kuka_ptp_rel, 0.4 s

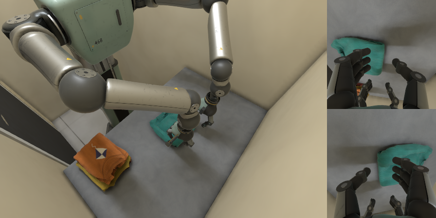R joints 94 8 -119 73 -63 20 -22, 564 -38 100, -12 7 -99, -99 3 13, 51, tips 0 -36 145, 23 34 147, 0 34 146, -23 34 147. L joints 97 19 -123 79 -55 23 -30, 575 98 106, -12 -17 -98, 99 -6 -11, 52, tips 0 35 145, 23 -33 147, 0 -34 147, -23 -34 146. Torso joints 797. Base. Camera 716 -314 785, -39 42 -82, 75 66 -2

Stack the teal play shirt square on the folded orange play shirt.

R: PTP_REL {A1 -1.22, A2 -1.49, A3 -0.52, A4 -1.35, A5 0.15, A6 -0.61, A7 0.30}
R: GRIP(47.0)
R: SET_thumb({thumb_x 0.0, thumb_y 4.8, thumb_z -0.1})
R: SET_index({index_x 0.0, index_y -2.7, index_z 0.0})
R: SET_middle({middle_x 0.0, middle_y -1.3, middle_z 0.0})
R: SET_ring({ring_x 0.0, ring_y -2.3, ring_z 0.0})
L: PTP_REL {A1 -1.39, A2 -0.86, A3 -0.02, A4 -0.44, A5 0.55, A6 -1.08, A7 0.50}
L: GRIP(47.1)
L: SET_thumb({thumb_x 0.0, thumb_y -4.9, thumb_z -1.0})
L: SET_index({index_x 0.0, index_y 2.7, index_z 0.0})
L: SET_middle({middle_x 0.0, middle_y 2.3, middle_z 0.0})
L: SET_ring({ring_x 0.0, ring_y 2.8, ring_z 0.0})
